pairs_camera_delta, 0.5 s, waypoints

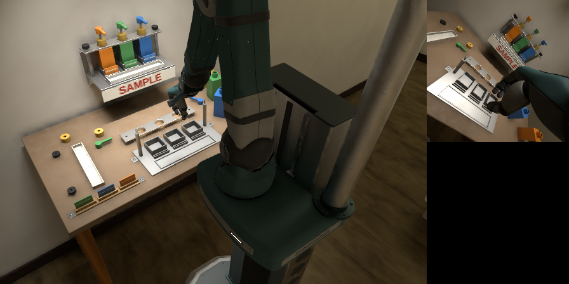R -108 -96 1093, 7 70 72, -56 -57 61, 21, tips 15 28 125, 21 65 125, 4 64 125. Base. Camera 1720, 2 -74 -67

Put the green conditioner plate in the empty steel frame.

position x=+1 y=-1 z=+1 grip=-1 thumb thumb_x=+0 thumb_y=+0 thumb_z=+0 index index_x=+0 index_y=+0 index_z=+0 middle middle_x=+0 middle_y=+0 middle_z=+0 | base forward=-6 left=+0 turn_left=+3.4
